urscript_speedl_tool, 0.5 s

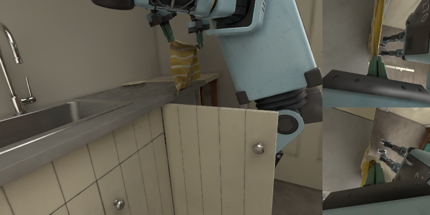R 226 -61 985, 5 100 -7, 99 -6 -12, 3. L 51 -87 767, 31 90 30, 78 -6 -63, 2. Base. Camera 1064, -3 26 96, 99 12 0

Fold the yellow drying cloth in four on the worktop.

speedl(in_tool([0.000, 0.000, 0.000, 0.00, 0.00, 0.00]), a=5) # right
rq_move(255) # right
speedl(in_tool([0.000, 0.000, 0.000, 0.00, 0.00, 0.00]), a=5) # left
rq_move(247) # left
set_base([0.000, 0.000, 0.000])
